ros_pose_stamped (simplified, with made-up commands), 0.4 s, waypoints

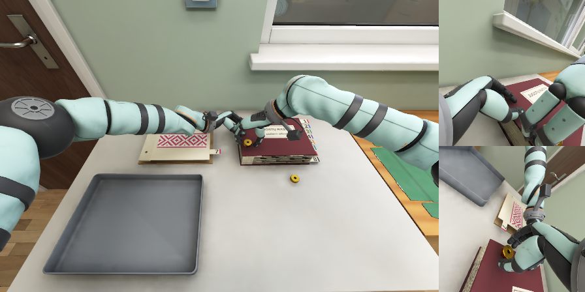R 581 -101 76, 1 0 -100, 33 95 0, 34, tips 13 16 104, 18 63 105, 3 63 105. L 648 -100 64, -28 -82 -50, -95 32 -1, 6, tips 15 -26 104, 14 -52 105, 5 -37 61. Base. Head -2 31. Camera 245 -3 457, 65 -3 -76, -3 -100 1
right_pose: {position: {x: 0.5812, y: -0.1014, z: 0.0763}, orientation: {x: 0.165, y: 0.986, z: 0.002, w: 0.002}}
right_gripper: {position: 0.0341}
right_thumb: {thumb_x: 0.0127, thumb_y: 0.0160, thumb_z: 0.1045}
right_index: {index_x: 0.0175, index_y: 0.0626, index_z: 0.1053}
right_middle: {middle_x: 0.0034, middle_y: 0.0627, middle_z: 0.1053}
left_pose: {position: {x: 0.6476, y: -0.0998, z: 0.0636}, orientation: {x: 0.503, y: -0.706, z: 0.293, w: 0.404}}
left_gripper: {position: 0.0058}
left_thumb: {thumb_x: 0.0148, thumb_y: -0.0259, thumb_z: 0.1040}
left_index: {index_x: 0.0138, index_y: -0.0517, index_z: 0.1045}
left_middle: {middle_x: 0.0055, middle_y: -0.0368, middle_z: 0.0609}
base: {forward: 0.0000, left: 0.0000, turn_left: 0.000}
head: {pan: -0.030, tilt: 0.549}

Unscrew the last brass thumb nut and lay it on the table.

right_pose: {position: {x: 0.5822, y: -0.1015, z: 0.0749}, orientation: {x: 0.164, y: 0.986, z: 0.002, w: 0.002}}
right_gripper: {position: 0.0215}
right_thumb: {thumb_x: 0.0128, thumb_y: 0.0229, thumb_z: 0.1045}
right_index: {index_x: 0.0175, index_y: 0.0553, index_z: 0.1054}
right_middle: {middle_x: 0.0034, middle_y: 0.0554, middle_z: 0.1053}
left_pose: {position: {x: 0.6472, y: -0.0998, z: 0.0580}, orientation: {x: 0.507, y: -0.705, z: 0.290, w: 0.403}}
left_gripper: {position: 0.0054}
left_thumb: {thumb_x: 0.0126, thumb_y: -0.0265, thumb_z: 0.1040}
left_index: {index_x: 0.0130, index_y: -0.0529, index_z: 0.1048}
left_middle: {middle_x: 0.0057, middle_y: -0.0370, middle_z: 0.0616}
base: {forward: 0.0004, left: -0.0008, turn_left: 0.001}
